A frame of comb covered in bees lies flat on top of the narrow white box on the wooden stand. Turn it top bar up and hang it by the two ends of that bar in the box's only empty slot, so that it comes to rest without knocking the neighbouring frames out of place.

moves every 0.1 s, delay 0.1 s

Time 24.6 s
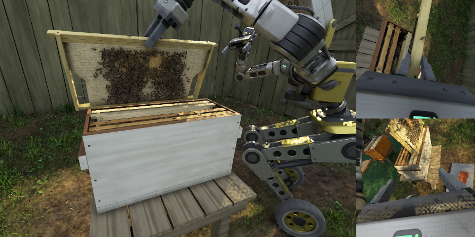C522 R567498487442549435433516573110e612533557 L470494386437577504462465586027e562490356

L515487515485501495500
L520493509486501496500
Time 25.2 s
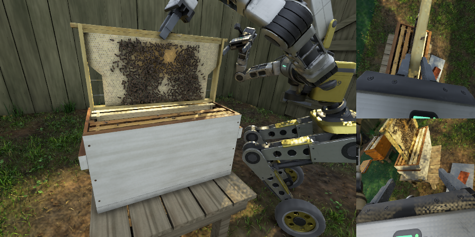C522 R567498487442549435433516573110e612533557 L480490393446582481462497592027e559482365

L503498500499500500500
L501498500
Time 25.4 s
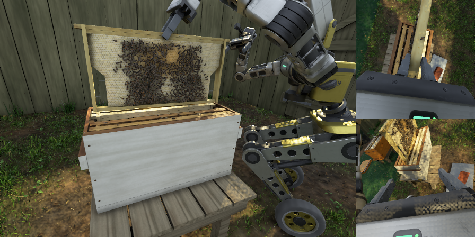C522 R567498487442549435433516573110e612533557 L481490393447582479462498592027e559482365

hold
L501498501
L501501501
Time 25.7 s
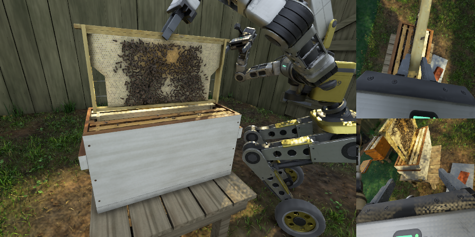C522 R567498487442549435433516573110e612533557 L481491393447582479462498592027e559482365

L501504501
L501509501500500500500
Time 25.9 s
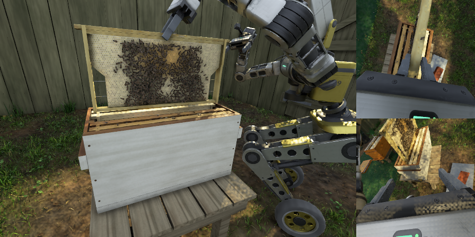C522 R567498487442549435433516573110e612533557 L481491393447582480462498592027e559482365

L502514501
L502520501
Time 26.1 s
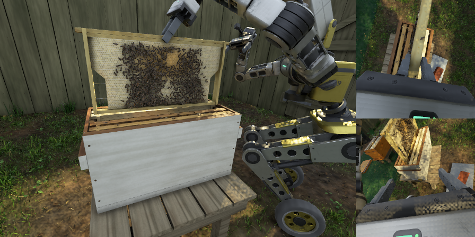C522 R567498487442549435433516573110e612533557 L481493393447582480462498592027e559483364

L501525500500500499500
L501530501
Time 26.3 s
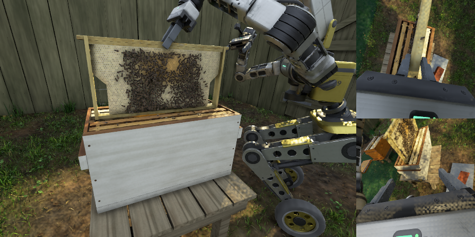C522 R567498487442549435433516573110e612533557 L482498393447582480462498592027e559486362

L501534500
L501538500e504514488
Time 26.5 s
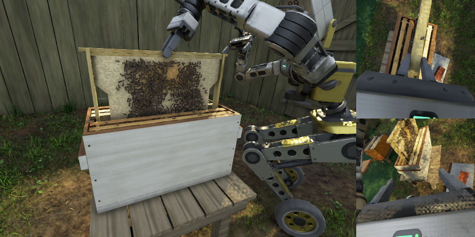C522 R567498487442549435433516573110e612533557 L482505393447583480462499592027e559489360

L501540500e504513489
L501541500e503514491
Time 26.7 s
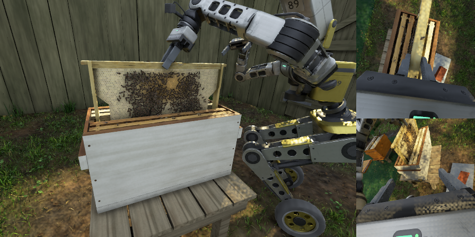C522 R567498487442549435433516573110e612533557 L482514393447582480462498592027e560492357

L501540500e502515493
L501538500e502513494
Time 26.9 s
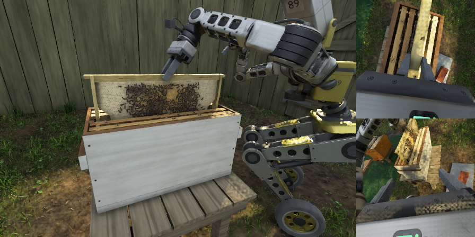C522 R567498487442549435433516573110e612533557 L482524393447582480462498592027e561495355

L501535501e501511496
L501531501e501509497
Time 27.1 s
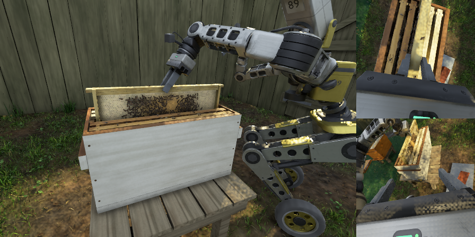C522 R567498487442549435433516573110e612533557 L482531393447583480462498592027e561499354

L501526500e501506498
L501517500e500505499
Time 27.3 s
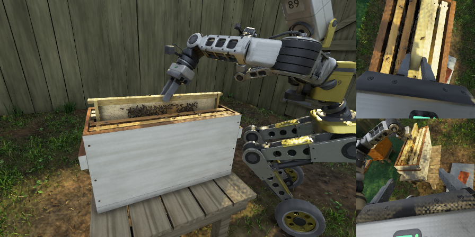C522 R567498487442549435433516573110e612533557 L482541393447583480462498592027e561501353

L501510500e500501500
L501503501
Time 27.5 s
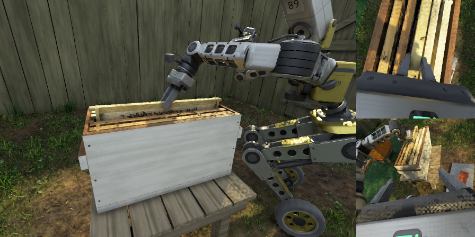C522 R567498487442549435433516573110e612533557 L482546393448583480462499592027e561502353

hold
hold
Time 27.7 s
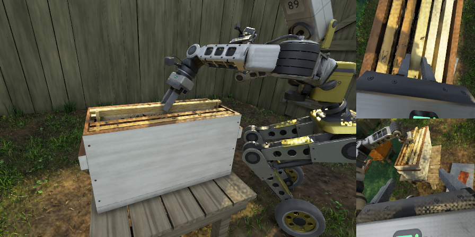C522 R567498487442549435433516573110e612533557 L482548393448583480462499592027e561502353

hold
L501497500500500501500
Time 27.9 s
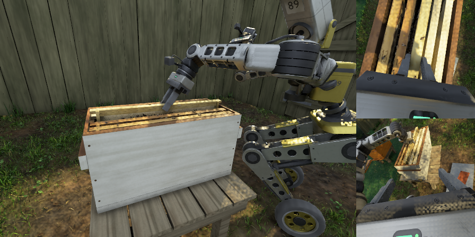C522 R567498487442549435433516573110e612533557 L482547393448583480462499592027e561502353

hold
L500498500
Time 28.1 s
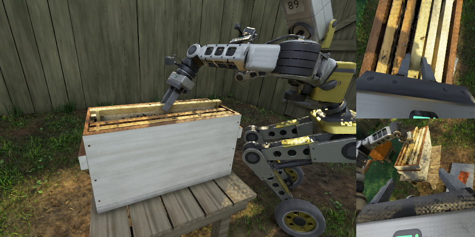C522 R567498487442549435433516573110e612533557 L482547393447583480462498592027e561502353

L500498499
L501499499
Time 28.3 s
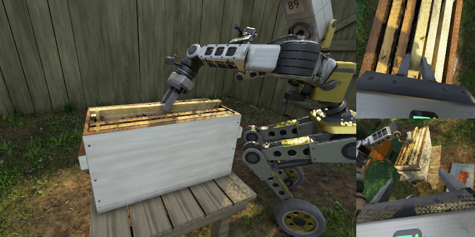C522 R567498487442549435433516573110e612533557 L482548393447583480462498592027e561502353

L501500499
L501502500
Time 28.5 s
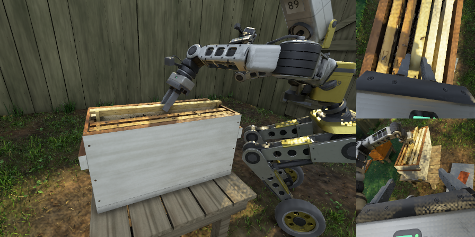C522 R567498487442549435433516573110e612533557 L482548393447583480462498593027e562502353

L501504499
L501505500
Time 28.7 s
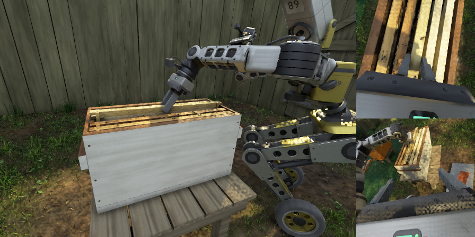C522 R567498487442549435433516573110e612533557 L482549393447582480462498592027e562502353

L501506500
L500506500
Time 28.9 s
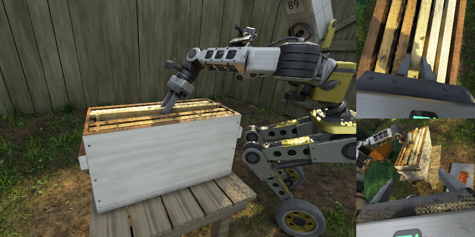C522 R567498487442549435433516573110e612533557 L482551393447582480462498592027e562503352

L500506500
L501504500
